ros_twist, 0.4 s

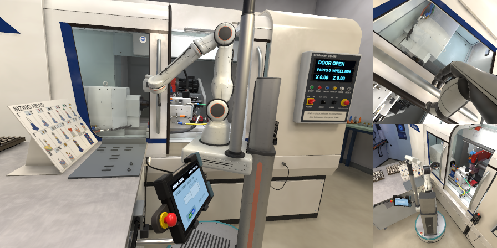R 504 -188 1261, -3 -100 0, 100 -3 0, 57, tips 21 28 176, 30 107 178, 6 107 178, -18 106 172, -36 102 155. Base. Camera -107 943 1273, 33 -92 -20, -94 -34 4

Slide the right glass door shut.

twist: {linear: {x: -0.014, y: 0.054, z: 0.000}, angular: {x: 0.00, y: 0.00, z: 0.00}}
gripper: {position: 0.056}
thumb: {thumb_x: 0.000, thumb_y: 0.000, thumb_z: 0.000}
index: {index_x: 0.000, index_y: 0.000, index_z: 0.000}
middle: {middle_x: 0.000, middle_y: 0.000, middle_z: 0.000}
ring: {ring_x: 0.000, ring_y: 0.000, ring_z: 0.000}
little: {little_x: -0.003, little_y: 0.007, little_z: 0.000}
cmd_vel: {linear: {x: 0.000, y: 0.000}, angular: {z: 0.000}}
